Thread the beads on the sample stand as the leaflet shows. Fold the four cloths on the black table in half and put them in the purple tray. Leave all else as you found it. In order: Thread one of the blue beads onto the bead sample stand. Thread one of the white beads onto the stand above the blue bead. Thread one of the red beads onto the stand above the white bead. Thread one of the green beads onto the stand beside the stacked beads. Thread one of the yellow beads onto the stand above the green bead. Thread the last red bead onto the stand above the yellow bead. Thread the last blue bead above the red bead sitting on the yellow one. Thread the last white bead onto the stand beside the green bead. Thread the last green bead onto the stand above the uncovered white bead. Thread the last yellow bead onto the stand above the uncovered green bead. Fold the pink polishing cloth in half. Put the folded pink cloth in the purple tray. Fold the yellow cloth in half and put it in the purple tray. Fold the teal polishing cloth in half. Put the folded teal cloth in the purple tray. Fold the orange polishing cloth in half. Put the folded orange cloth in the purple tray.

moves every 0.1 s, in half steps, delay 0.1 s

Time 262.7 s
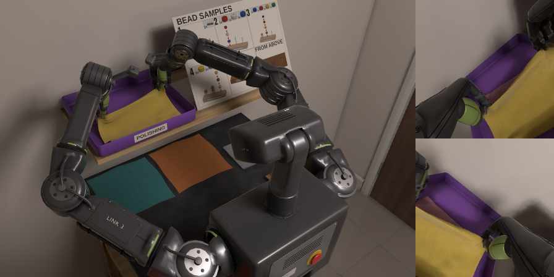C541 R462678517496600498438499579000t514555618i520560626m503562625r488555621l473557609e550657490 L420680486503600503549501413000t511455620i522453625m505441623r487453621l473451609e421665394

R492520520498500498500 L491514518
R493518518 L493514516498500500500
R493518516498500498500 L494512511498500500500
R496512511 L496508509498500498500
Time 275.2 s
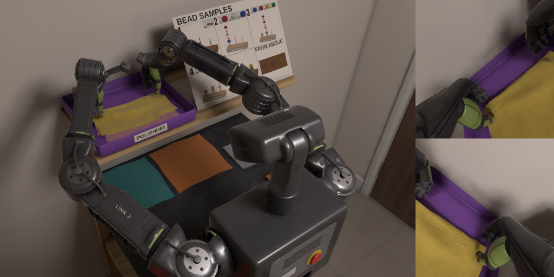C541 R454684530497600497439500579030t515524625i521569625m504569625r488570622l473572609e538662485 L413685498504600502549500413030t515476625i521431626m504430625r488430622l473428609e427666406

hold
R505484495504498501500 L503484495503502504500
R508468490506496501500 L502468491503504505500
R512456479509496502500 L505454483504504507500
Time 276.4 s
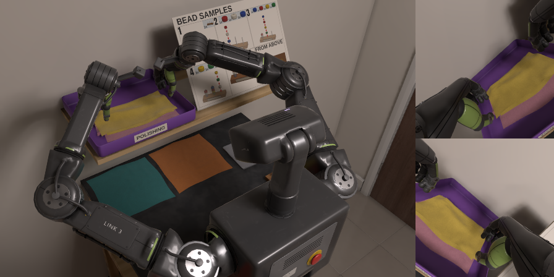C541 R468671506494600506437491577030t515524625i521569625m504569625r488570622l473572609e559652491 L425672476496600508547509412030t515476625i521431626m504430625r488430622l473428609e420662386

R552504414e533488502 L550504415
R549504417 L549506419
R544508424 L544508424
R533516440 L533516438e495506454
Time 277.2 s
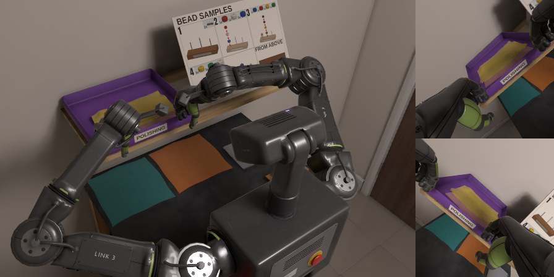C541 R484679476494600506436491577030t515524625i521569625m504569625r488570622l473572609e569650492 L440680447496600508547509412030t515476625i521431626m504430625r488430622l473428609e415667364

R506596480i500501500r500501500l500501500 L504594481t500501500i500499500r500499500
R502592487 L502590487
R499588494502500502500t500498500i500502500m500502500r500502500l500502500 L499586494502500502500t500502500i500498500m500498500r500498500l500498500
R495586497505500505500l500502500 L496586499505500503500
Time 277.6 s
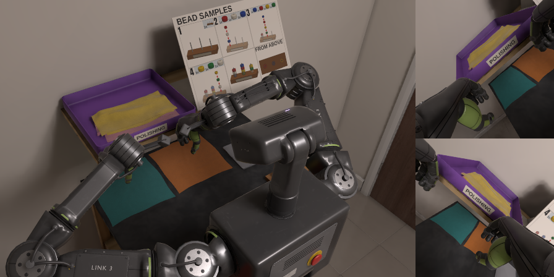C541 R485703472495600505436493577031t515524625i521570625m504569625r488570622l473572609e565659496 L441704442497600507547508412031t515476625i521430626m504430625r488430622l473428609e412679355

R494586499507500507500t500496500i500503500m500504500r500503500l500503500e480534510 L494586499507500505500t500503500i500497500m500496500r500497500l500497500
R494584501507500507500 L494584501509500504500
R494582501507500507500t500496500i500504500m500504500r500504500l500504500 L495582503509500504500t500504500i500496500m500496500r500496500l500496500
R493582505507500507500 L491582508509500504500e501528484
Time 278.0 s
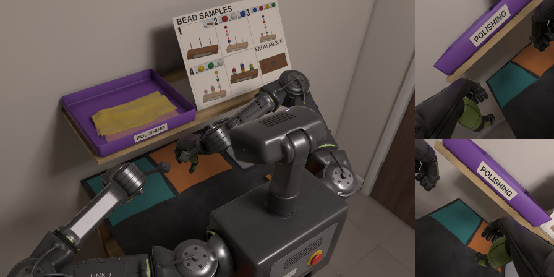C541 R483720472491599510437487576037t515521625i521573625m504573625r487573622l472575609e561665498 L439721443494599512547513413036t515479625i521427626m504427625r488427622l473425609e412686351

R490582512505500505500t500495500i500505500m500505500r500505500l500505500 L490580512507500505500t500505500i500495500m500496500r500495500l500495500
R485580519505500503500e481548506 L485578519507500503500m500497500
R481580528505500505500t500495500i500505500m500504500r500505500l500505500e485548505 L479578527507500503500t500505500i500496500m500496500r500495500l500496500
R476576533m500503500e486550503 L474576534505500503500t500504500i500496500m500496500l500496500
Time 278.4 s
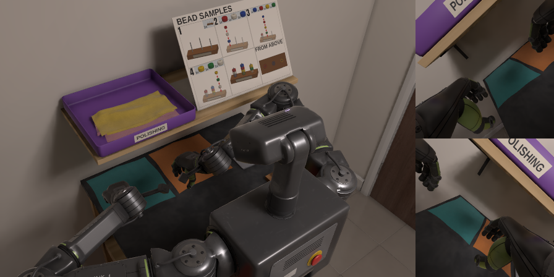C541 R480738475488598514437481576046t515516625i521577625m504578625r487578622l472580609e557676499 L436739446492598517546519413046t515483625i521423626m504423625r488422622l473420609e412692350

R471572538503500504500t500496500i500504500m500504500r500504500l500504500e488546502 L471570540t500505500i500496500m500495500r500496500l500496500
R470562543r500503500 L470562543i500497500l500497500
R469554547500500500500t500497500i500503500m500503500r500503500l500503500 L469554547t500503500i500497500m500497500r500497500l500497500
R467546549495500497500 L467544551498500498500
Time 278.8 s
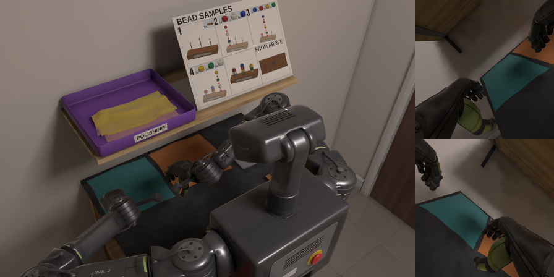C541 R472756485486598516437478575056t515512625i521582625m504582625r487583622l472585609e554688500 L428757455491598519546521414056t515489625i521418626m504417625r488417622l472415609e412699358

R467534551493500495500t500498500i500502500m500502500r500502500 L467532551493500497500t500502500r500498500
R474522542493500497500m500501500r500501500e489510498 L474522542493500497500t500501500
R483512528496500499500 L484512530495500497500
R493502514 L493502514
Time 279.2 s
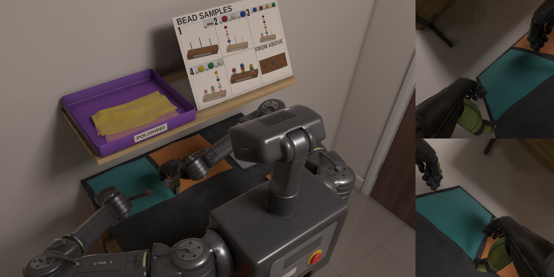C541 R466764494489599512437484576059t515510625i521584625m504584625r487585622l472587609e552691499 L422764465493599515546516413059t515490625i521416626m504416625r488415622l472413609e412701366

hold
R502496500500500500500
hold
R502498500
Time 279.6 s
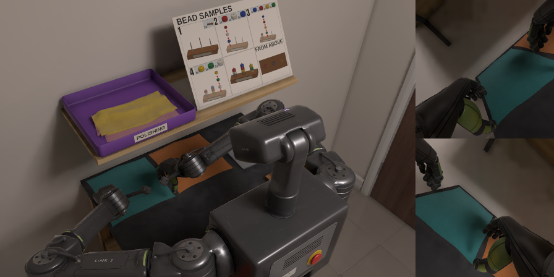C541 R465764496489599511437485576060t515510625i521584625m504584625r487585622l472587609e552691499 L421765467493599514546515413059t515491625i521416626m504416625r488415622l472413609e412701368

hold
hold
hold
R499500506 L499500506
R493502516498500498500 L493502516498500498500
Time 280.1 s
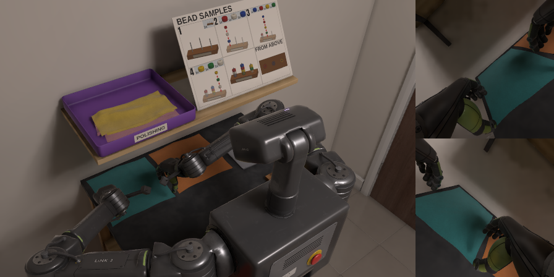C541 R464764496489599511437485576060t515509625i521584625m504584625r487585622l472587609e552691499 L421765467493599514546515413059t515491625i521416626m504416625r488415622l472413609e412701368

R485506527495500497500 L485506529495500497500
R479510537495500495500 L479510539493500497500
R476514544495500495500 L476514544493500497500
R474516546493500495500e475506489 L474516546493500497500
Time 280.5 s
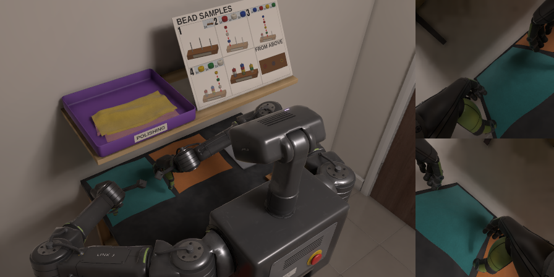C541 R460767504493600507436490576060t515509625i521584625m504584625r487585622l472587609e549693498 L416768475496599509546510412059t515491625i521416626m504416625r488415622l472413609e412701377

R474518544493500495500 L473518546491500496500
R472516542495500497500 L473518546491500496500
R475520540495500497500 L476518542493500497500
R478518535495500497500 L479516537495500497500
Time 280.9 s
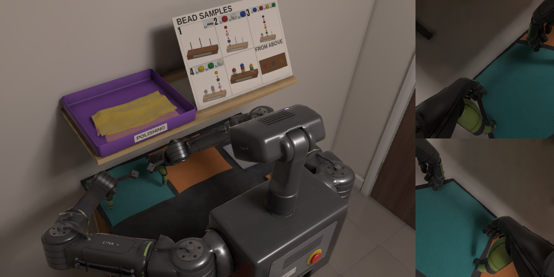C541 R454771513497600503436496577060t515509625i521584625m504584625r487585622l472587609e545695496 L410772484499600503547503412059t515491625i521416626m504416625r488415622l472413609e415701386

R485512525495500497500 L485514527496500499500
R491510516 L491510516
R498508509 L497508507500498500500
R500510502 L500508502
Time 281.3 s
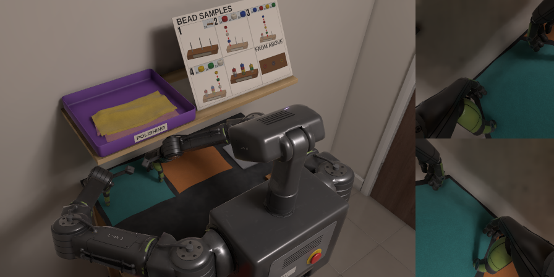C541 R451775518499600500436500577060t515509625i521584625m504584625r487585622l472587609e540700492 L407776489500600500547500412059t515491625i521416626m504416625r488415622l472413609e417703394

R502510500 L502508500500500500500
R504508499 L504508499
R504508497 L504510497
R504510499 L504512497m500499500
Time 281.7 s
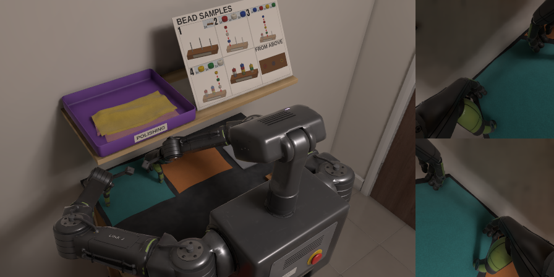C541 R451776518499600500436499577060t515509625i521584625m504584625r487585622l472587609e539701492 L406777489500600501547501412059t514491625i521416626m504416625r488415622l472413609e418704395

Rt501500500
Lt501500500
hold
Rm500501501 Lm501499501
R504510497 Li500499500
Lm501498501
Rt501505500i500495500m500496501r500495500l500496500 Lt501495500i500505500m500504501r500505500l500505500
R504508497m500495500 L504510497i500505500m500505500
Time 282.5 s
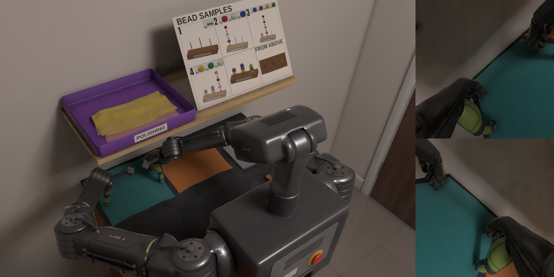C541 R450776518499600500436499577059t515509624i521583625m504584625r487584622l472586610e539701492 L406777490500600501547501412059t515491624i521417626m504417625r488416622l472414609e418704395

R504506497t500505500i500495500r500495500l500496500 L504506497t500495500r500505500
Rt500505500i500495500m500498500r500495500l500496500 Lt500499500i500505500m500505500r500505500l500504500
R504504497i500495500m501500500r500495500l500496500 Li500505500r500505500l500504500
R505504497i500495500r500495500l500496500 Li500505500m500505500r500505500l500504500
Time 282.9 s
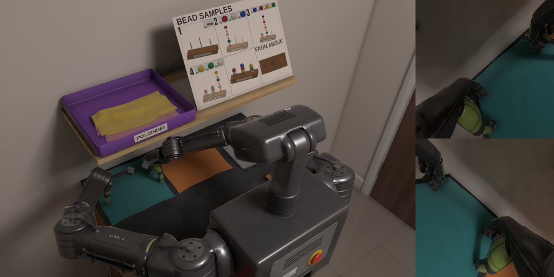C541 R450776519499600500436499577055t515510624i521578625m504583625r487578622l472581610e539701492 L406777490500600501547501412056t515491624i521422626m504418625r488422622l472420609e418704395

Rt500505500i500495500r500495500l500496500 L503504495i500506500m501500500r500506500l500504500
Rt500505500i500495500r500495500l500496500 Li500506500r500506500l500504500
Rt500506500i500495500r500495500l500496500 Li500506500m500499500r500506500l500504500
Rt500501500i500494500r500495500l500496500 Li500507499r500506500l500505500
